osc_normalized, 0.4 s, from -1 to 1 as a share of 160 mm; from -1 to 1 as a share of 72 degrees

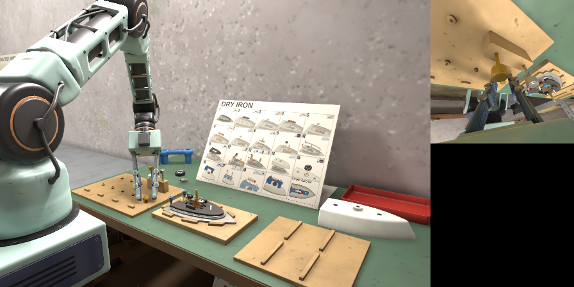R 393 187 874, -39 -42 -82, 74 -68 0, 30. Base. Camera -108 -480 1204, 75 62 -23, 63 -78 -2

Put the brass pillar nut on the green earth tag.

[0.000, 0.000, 0.000, 0.000, 0.000, 0.000, 1.00, 0.000, 0.000, 0.000]
